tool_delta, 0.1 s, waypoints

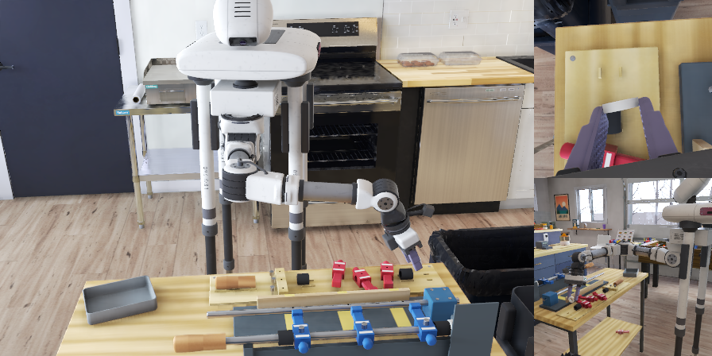R 369 775 1276, 42 90 11, 26 0 -97, 32. Base. Camera 1670, -1 39 92, 100 2 0

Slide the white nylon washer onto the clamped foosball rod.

R450502448501500499490 B500500500
